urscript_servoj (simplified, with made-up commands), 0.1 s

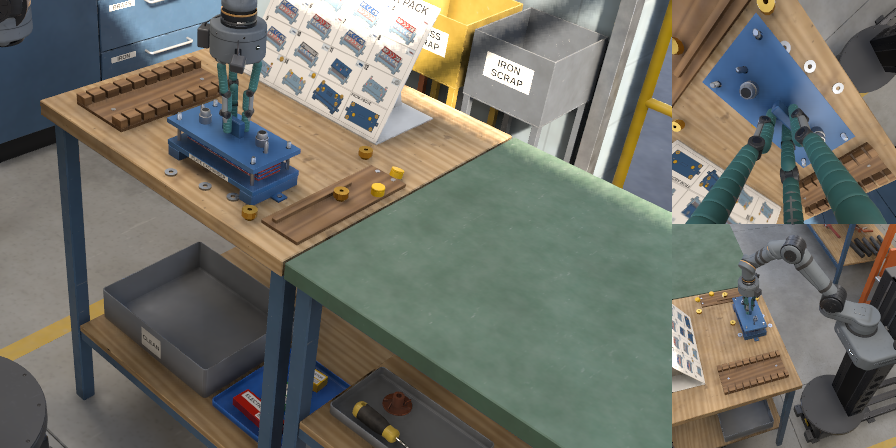R joints 37 1 39 95 -15 52 -141, 499 -346 961, 0 -2 -100, -100 -1 0, 23. Torso joints 818. Base. Camera -559 -1476 1812, 64 52 -57, 68 -73 10
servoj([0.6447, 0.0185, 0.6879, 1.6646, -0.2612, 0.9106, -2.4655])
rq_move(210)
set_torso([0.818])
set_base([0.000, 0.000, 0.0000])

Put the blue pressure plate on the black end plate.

servoj([0.6397, 0.0184, 0.6724, 1.6772, -0.2730, 0.9117, -2.4526])
rq_move(255)
set_base([0.000, 0.000, 0.0001])
